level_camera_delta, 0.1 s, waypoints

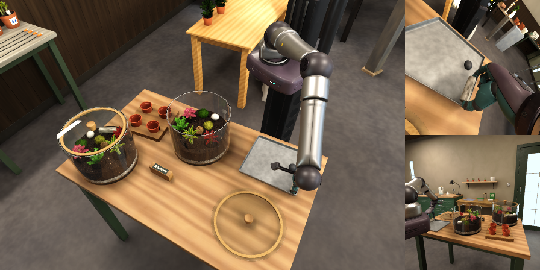R 325 900 530, 0 100 0, 46 0 89, 48, tips 15 4 124, 15 90 126, 6 44 74, -10 40 65, -22 39 59. Base. Camera 930, -3 75 66, 100 4 0

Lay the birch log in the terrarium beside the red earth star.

R500489500500501500484t501511501i501490501m501500495r500500496l501501497 B500500500
